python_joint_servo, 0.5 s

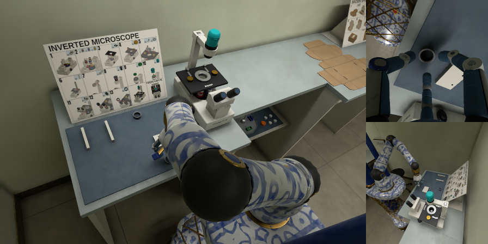R joints -93 54 -75 131 68 57 -27, 346 187 52, 0 0 -100, 100 2 0, 46, tips 0 -31 147, 27 15 147, -27 15 147. Torso joints 578. Base. Camera 11 409 754, 50 -37 -78, -44 -89 14
arm.servo_j([-1.623, 0.942, -1.303, 2.279, 1.195, 0.993, -0.471])
arm.gripper.move(0.046)
arm.move_thumb(0.000, -0.031, 0.147)
arm.move_index(0.027, 0.015, 0.147)
arm.move_middle(-0.027, 0.015, 0.147)
torso.move(0.578)
base.move(0.000, 0.000, 0.000)

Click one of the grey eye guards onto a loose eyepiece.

arm.servo_j([-1.591, 0.957, -1.247, 2.283, 1.250, 0.963, -0.497])
arm.move_thumb(0.000, -0.031, 0.146)
arm.move_index(0.027, 0.016, 0.147)
